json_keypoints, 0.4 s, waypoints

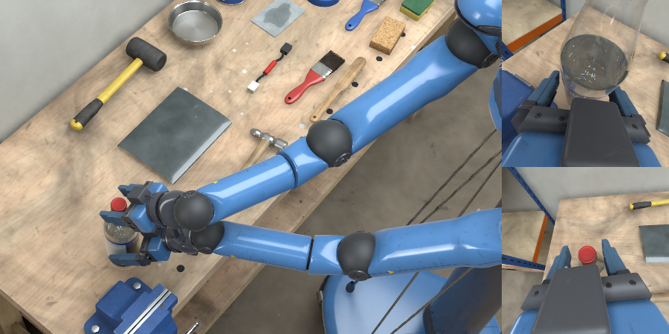R 826 -30 1127, 67 -46 -59, -56 -83 0, 60. L 819 -28 971, 81 -29 -51, -33 -94 1, 94. Camera 765 841 2655, -13 -52 -84, -99 12 8
{"right": {"points": [745.8, 24.7, 1197.8, 848.4, 3.3, 1126.9, 803.3, -63.2, 1127.2]}, "left": {"points": [721.8, 6.0, 1031.5, 800.8, -82.2, 971.1, 838.2, 25.5, 970.4]}}

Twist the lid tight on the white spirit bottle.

{"right": {"points": [725.3, 38.0, 1215.9, 837.4, 31.5, 1144.8, 774.2, -63.4, 1145.3]}, "left": {"points": [698.0, 13.8, 1046.4, 776.9, -74.4, 986.0, 814.4, 33.2, 985.3]}}
